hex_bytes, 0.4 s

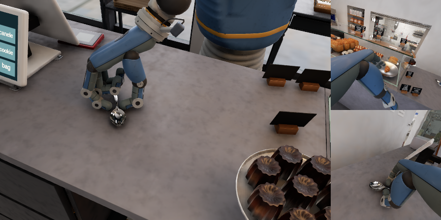R -107 491 502, 1 95 -30, -100 0 -3, 5, tips 30 52 175, 32 96 177, 11 69 114, -18 65 101. L 693 241 721, -70 68 -22, -22 9 97, 154, tips 26 17 196, 37 -167 199, 7 -168 200, -22 -169 194. Camera 1462, 3 70 72, 100 -5 0

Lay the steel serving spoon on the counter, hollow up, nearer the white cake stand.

7FB808829800800800F077F77D78117F78328098018098588007F785C7FD8047FB800800800000800800800800800800800800800800800800
